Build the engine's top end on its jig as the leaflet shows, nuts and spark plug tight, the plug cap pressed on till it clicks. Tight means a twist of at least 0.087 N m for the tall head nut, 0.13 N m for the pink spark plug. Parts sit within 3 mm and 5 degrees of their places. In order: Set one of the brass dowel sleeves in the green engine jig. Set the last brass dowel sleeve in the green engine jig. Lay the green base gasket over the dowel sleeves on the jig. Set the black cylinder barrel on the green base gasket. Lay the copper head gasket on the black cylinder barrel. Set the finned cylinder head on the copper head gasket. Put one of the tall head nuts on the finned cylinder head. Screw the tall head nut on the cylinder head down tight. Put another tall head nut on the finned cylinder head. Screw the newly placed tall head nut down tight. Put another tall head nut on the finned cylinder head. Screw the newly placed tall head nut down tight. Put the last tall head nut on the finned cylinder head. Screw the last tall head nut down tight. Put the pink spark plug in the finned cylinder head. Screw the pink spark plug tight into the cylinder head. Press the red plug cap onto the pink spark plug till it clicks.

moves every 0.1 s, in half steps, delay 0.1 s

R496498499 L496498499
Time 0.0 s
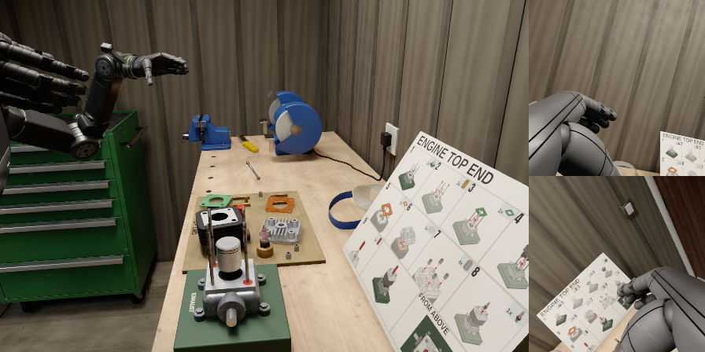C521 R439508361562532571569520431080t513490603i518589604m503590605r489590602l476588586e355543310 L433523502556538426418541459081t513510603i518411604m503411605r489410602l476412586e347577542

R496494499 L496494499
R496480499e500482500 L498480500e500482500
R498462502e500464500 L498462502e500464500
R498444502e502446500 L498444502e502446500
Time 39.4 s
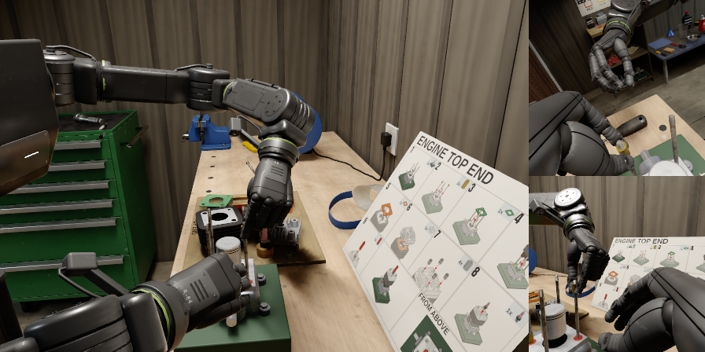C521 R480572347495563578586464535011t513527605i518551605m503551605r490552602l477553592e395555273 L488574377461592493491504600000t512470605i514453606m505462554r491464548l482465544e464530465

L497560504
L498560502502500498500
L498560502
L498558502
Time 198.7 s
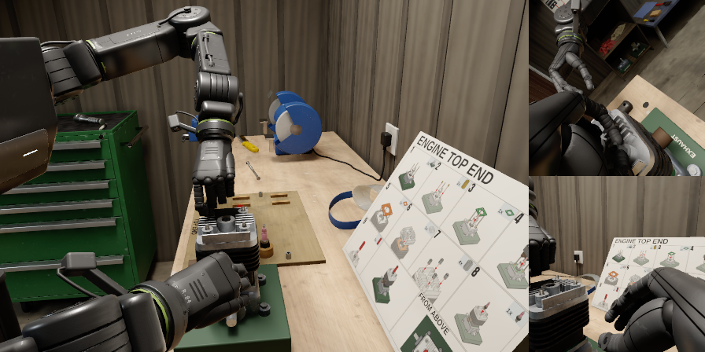C521 R480572347495563578586464535011t513527605i518551605m503551605r490552602l477553592e395555273 L473569389501600502518498598000t515471590i518453592m506463553r492466548l482466544e458505478

L494498501497642504500
L494498501497608504500
L496498501497564504500
hold
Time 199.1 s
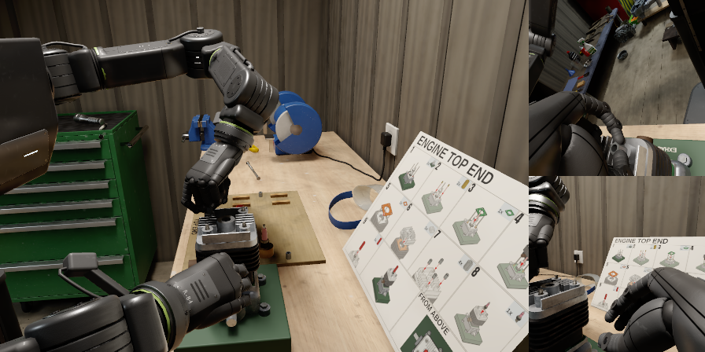C521 R480572347495563578586464535011t513527605i518551605m503551605r490552602l477553592e395555273 L473569389501600500578500562001t515471590i519454592m506462553r491465547l482465543e463512468

hold
Lt502495497i498508495r500499499
L498498500t502497498i498506497
L498498500t501498499i499504498
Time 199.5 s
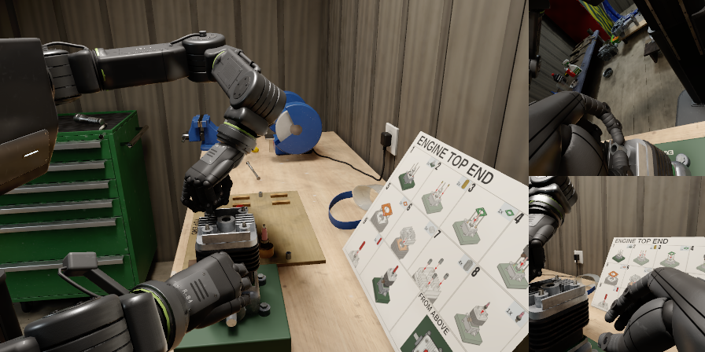C521 R480572348495563578586464535011t513527605i518551605m503551605r490552602l477553592e395555273 L472569389500600499582500557001t515472590i518454592m506462553r491464547l482465543e464512467

L498498500502496500500t499499500i501501499r500501500
L498498502500486500500t499500500i502499500
L500498502500468500500t499501500i502499500e492492521
L500498502500440500500t499502500i501498500
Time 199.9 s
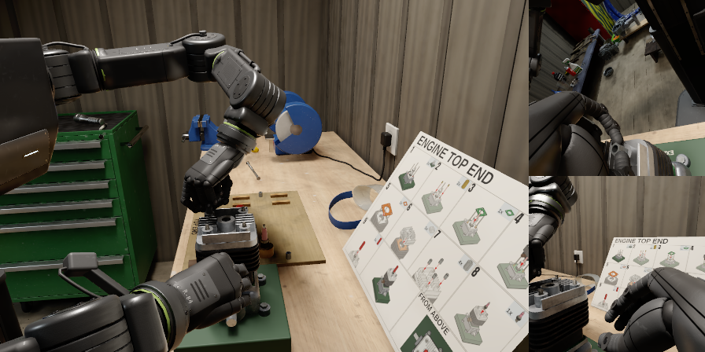C521 R480572347495563578586464535011t513527605i518551605m503551605r490552602l477553592e395555273 L472569389500600500580500560003t515473590i519453592m506462553r492465547l482465543e463512468

L502498502500406498500t499502500i501497500e473470556
L500500502500380500500t500503500i500495500m500501503r500500501l500500501
L501498504500370500500t500501500i498496500m500501505r500501505e460434555
L499498504498370500500t500499500i497497500m500501506r500500504l500502504
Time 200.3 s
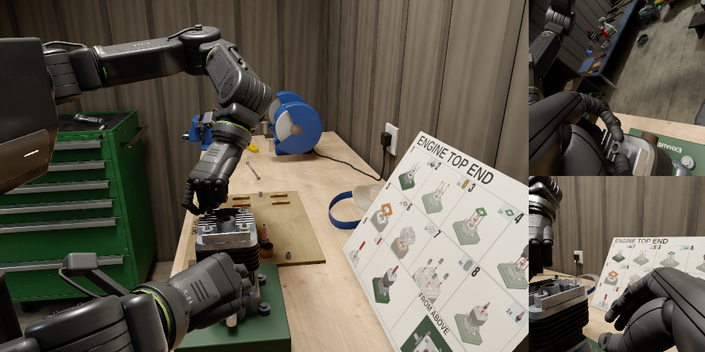C521 R480572347495562578586464535011t513527605i518551605m503551605r490552602l477553592e395555273 L473569389501600501538499592007t514476590i519448592m506463554r492465548l482465543e458506478

L499496504498382500500i497499500m500500505r500500503l500501503e471404504
L496496501496394499500m500500504r500500502l501502503
L493496503498400500500i498500500l501501503
L495498503498388500500m499500502r500500502
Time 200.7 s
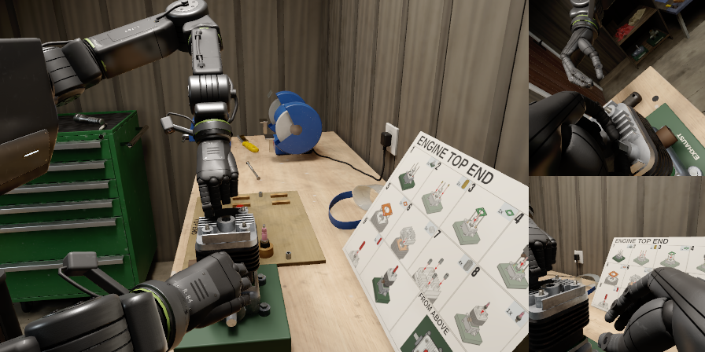C521 R480572347495562578586464535011t513527605i518551605m503551605r490552602l477553592e395555273 L473569390500600501472499596007t514474590i516447592m506464561r492466552l482467547e454492478

L499498504498372500500
L504496503496358497500m500500501r500500502l500500501e537528446
L502496502499354496500e542496402
L498496500501352496500e533446358
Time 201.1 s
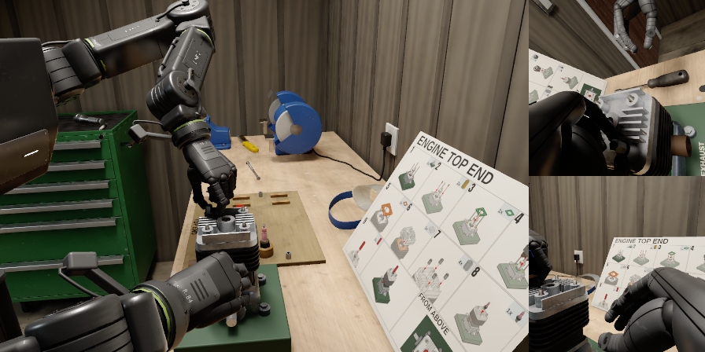C521 R480572348495563578586464535011t513527605i518551605m503551605r490552602l477553592e395555273 L473569391498600500416498554007t514474590i515447592m505464562r492466554l482468549e459496471

L494498501503354496500e513410325
L495498503503354496500e485392311
L495496505505360497500e465400320
L495494505503398496500e465432371
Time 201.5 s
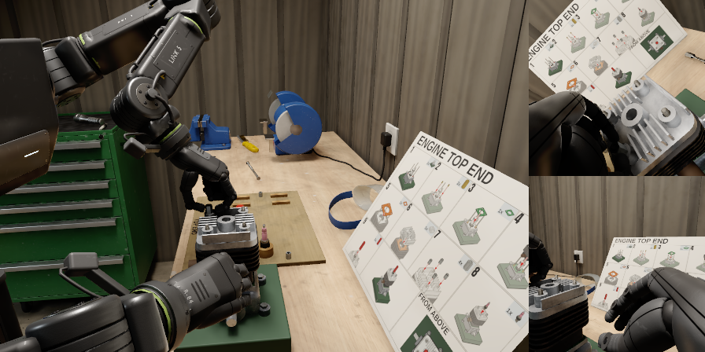C521 R480572347495562578586464535011t513527605i518551605m503551605r490552602l477553592e395555273 L473570390499600499403499474007t514474590i515447592m505464562r492466555l482468550e459481443

L497494504
L497498504502480500500
hold
hold
